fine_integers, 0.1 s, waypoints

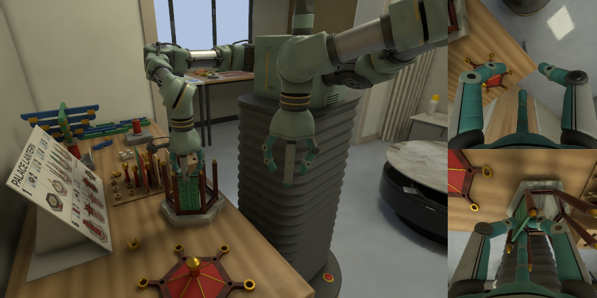R 484 -13 155, -1 -1 -100, -60 -80 1, 20, tips 0 -18 147, 15 9 146, -15 9 146. L 368 244 240, 0 0 -100, -92 39 0, 62, tips 0 39 147, 33 -20 147, -34 -19 147. Base. Camera 799 552 532, -57 -71 -41, -78 63 -2
48361,-1347,15515,29717,-9938,-122,1973,0,-1791,14668,1539,909,14640,-1532,910,14637,36763,24371,24019,17355,-26161,38,6176,0,3862,14681,3344,-1994,14658,-3409,-1911,14663,0,0,0

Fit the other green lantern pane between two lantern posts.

48392,-1358,16785,29785,-9783,-40,2726,0,-2205,14665,1870,1071,14633,-1862,1099,14657,36766,24307,24029,17468,-26101,32,6208,0,3863,14686,3300,-2010,14685,-3459,-1868,14680,0,0,0
